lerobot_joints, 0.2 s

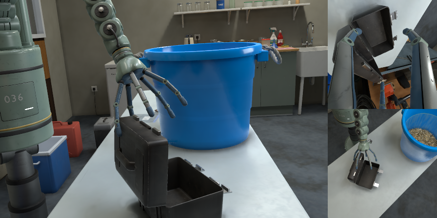R joints -12 17 -24 25 6 -1 55, 589 216 281, 55 1 -83, 83 -2 55, 182, tips 0 -100 191, 95 -31 192, 59 81 191, -59 81 192, -100 -32 190. Torso joints 343. Camera 1245 -320 531, -73 64 -25, 67 74 -7
{"j1.pos": -12.3, "j2.pos": 17.3, "j3.pos": -24.5, "j4.pos": 25.0, "j5.pos": 5.6, "j6.pos": -0.8, "j7.pos": 54.6, "grip.pos": 100, "thumb_x.pos": 0.0, "thumb_y.pos": -100.3, "thumb_z.pos": 191.4, "index_x.pos": 95.1, "index_y.pos": -30.9, "index_z.pos": 191.5, "middle_x.pos": 58.8, "middle_y.pos": 81.0, "middle_z.pos": 191.5, "ring_x.pos": -58.8, "ring_y.pos": 80.9, "ring_z.pos": 191.5, "little_x.pos": -99.6, "little_y.pos": -32.4, "little_z.pos": 190.0, "t1.pos": 343.3}

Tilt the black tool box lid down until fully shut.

{"j1.pos": -2.1, "j2.pos": 17.5, "j3.pos": -35.2, "j4.pos": 20.8, "j5.pos": 6.6, "j6.pos": 3.3, "j7.pos": 64.4, "grip.pos": 100, "thumb_x.pos": 0.0, "thumb_y.pos": -100.1, "thumb_z.pos": 191.5, "index_x.pos": 95.0, "index_y.pos": -30.9, "index_z.pos": 191.6, "middle_x.pos": 58.7, "middle_y.pos": 80.8, "middle_z.pos": 191.6, "ring_x.pos": -58.7, "ring_y.pos": 80.8, "ring_z.pos": 191.6, "little_x.pos": -91.3, "little_y.pos": -29.8, "little_z.pos": 193.1, "t1.pos": 343.3}
